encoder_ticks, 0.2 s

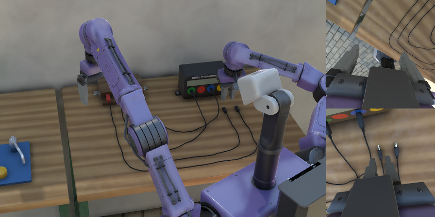R joints 132 57 67 98 -36 -117 100, 520 -312 76, 16 -7 -98, -40 -92 0, 22. L joints 147 3 15 33 53 -154 72, 543 225 284, 0 0 -100, 0 -100 0, 94. Torso joints 483. Base. Camera -641 915 1227, 63 -50 -59, -61 -79 3
3549,2701,2812,3158,1634,712,3182,22,3718,2079,2224,2420,2655,298,2863,94,483,0,0,2048

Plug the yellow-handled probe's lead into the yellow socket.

3538,2709,2810,3171,1616,728,3179,22,3717,2079,2224,2418,2656,296,2864,94,483,0,0,2048
